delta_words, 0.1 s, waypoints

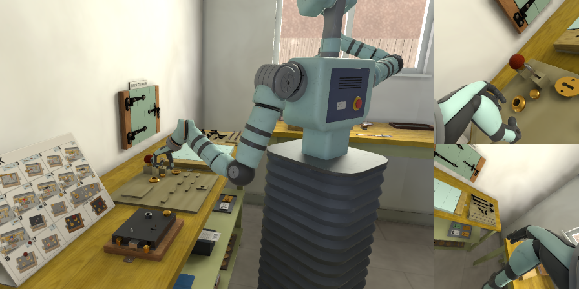R 496 63 1627, 0 100 -1, -60 0 80, 81, tips 13 -10 103, 18 89 104, 3 90 105. L -209 423 1140, -3 100 2, 98 3 -21, 20, tips 13 -17 91, 14 -62 92, 5 -37 62. Base. Camera 478, 1 27 96, 100 -2 0

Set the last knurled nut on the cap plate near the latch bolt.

R up 1 near 1 tipaway 0 L left 6 down 7 away 28 tipnear 1 ccw 5 close 1t500500500i500501500m500500499 B500500500
